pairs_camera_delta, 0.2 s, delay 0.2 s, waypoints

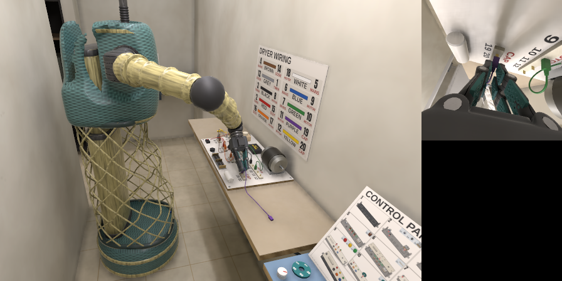R 156 126 1266, 17 94 -30, 97 -9 25, 12. Base. Camera 1589, 3 -89 -45

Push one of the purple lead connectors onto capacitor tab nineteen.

position x=-1 y=-1 z=+6 rotation rx=+0.4 ry=-0.3 rz=+0.1 grip=-3 | base forward=+0 left=+0 turn_left=+0.0
